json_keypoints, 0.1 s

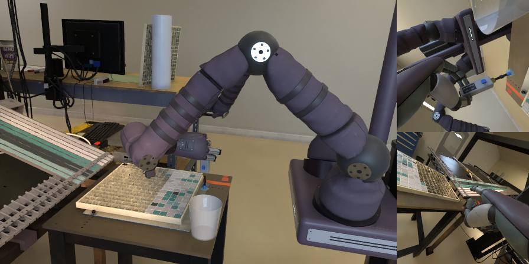R 661 -311 77, 27 31 -91, 59 69 41, 0, tips 27 83 91, 27 159 110, 5 31 67, -8 30 61, -22 30 56. L 469 60 181, -17 -94 -31, 98 -18 -2, 23, tips 16 -22 140, 24 -60 141, 7 -60 141, -9 -36 58, -23 -35 52. Camera 307 973 526, 19 -94 -29, -98 -21 5
{"right": {"points": [629.5, -348.5, 186.4, 655.5, -318.4, 72.7, 667.3, -304.5, 80.8], "thumb": [26.9, 82.8, 90.9], "index": [27.1, 159.5, 109.9], "middle": [5.4, 31.3, 67.0], "ring": [-8.3, 29.9, 61.0], "little": [-21.8, 30.2, 56.3]}, "left": {"points": [489.7, 172.6, 217.4, 489.9, 56.5, 180.2, 447.7, 64.0, 181.1], "thumb": [15.5, -21.9, 139.5], "index": [24.4, -59.7, 141.0], "middle": [6.5, -59.8, 141.0], "ring": [-9.0, -36.5, 57.9], "little": [-23.3, -35.3, 51.7]}}

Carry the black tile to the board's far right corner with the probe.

{"right": {"points": [629.7, -348.6, 186.3, 655.6, -318.5, 72.6, 667.5, -304.6, 80.8], "thumb": [26.9, 84.0, 93.4], "index": [26.9, 158.9, 110.5], "ring": [-8.3, 29.9, 60.9], "little": [-21.9, 30.2, 56.2]}, "left": {"points": [499.7, 192.3, 222.6, 518.2, 77.7, 189.4, 490.4, 76.3, 190.3], "thumb": [16.5, -38.9, 135.5], "index": [22.7, -50.6, 137.9], "middle": [6.1, -51.9, 137.9], "little": [-23.3, -35.4, 51.6]}}
